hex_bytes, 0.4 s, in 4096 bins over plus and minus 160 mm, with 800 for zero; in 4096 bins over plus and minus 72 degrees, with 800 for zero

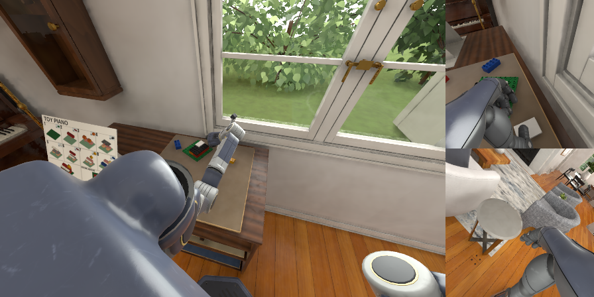R 526 355 -174, 2 100 1, 2 1 -100, 96, tips 15 -12 123, 21 106 124, 4 106 125, -13 107 122, -28 104 102. L -34 578 671, 9 89 45, 97 3 -25, 27, tips 16 -18 107, 16 -76 108, 6 -44 74, -9 -40 66, -21 -39 59. Base. Head 48 43. Camera 1409, 0 68 73, 100 0 0

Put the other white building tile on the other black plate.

8008008008008008000008008008008008008008008008008008008008008008007A18B99017F58117A5B93800800800800800800800800800800800800800800800800800800800800
